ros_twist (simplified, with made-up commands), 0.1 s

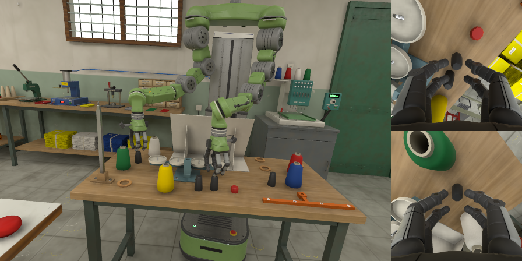R 371 -410 85, 0 0 -100, -67 -75 0, 30, tips 19 -23 147, 18 23 147, -18 23 147, -18 -23 147. L 522 3 86, 0 0 -100, 79 62 0, 30, tips 19 23 147, 18 -23 147, -18 -23 147, -18 23 147. Base. Camera 1307 55 452, -95 -17 -25, -19 98 6

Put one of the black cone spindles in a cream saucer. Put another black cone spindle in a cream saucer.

right_twist: {linear: {x: 0.000, y: -0.006, z: -0.020}, angular: {x: 0.00, y: 0.00, z: 0.00}}
right_gripper: {position: 0.030}
right_thumb: {thumb_x: 0.000, thumb_y: 0.000, thumb_z: 0.000}
right_index: {index_x: 0.000, index_y: 0.000, index_z: 0.000}
right_middle: {middle_x: 0.000, middle_y: 0.000, middle_z: 0.000}
right_ring: {ring_x: 0.000, ring_y: 0.000, ring_z: 0.000}
left_twist: {linear: {x: 0.002, y: 0.009, z: -0.027}, angular: {x: 0.00, y: 0.00, z: 0.00}}
left_gripper: {position: 0.030}
left_thumb: {thumb_x: 0.000, thumb_y: 0.000, thumb_z: 0.000}
left_index: {index_x: 0.000, index_y: 0.000, index_z: 0.000}
left_middle: {middle_x: 0.000, middle_y: 0.000, middle_z: 0.000}
left_ring: {ring_x: 0.000, ring_y: 0.000, ring_z: 0.000}
cmd_vel: {linear: {x: 0.000, y: 0.000}, angular: {z: 0.00}}
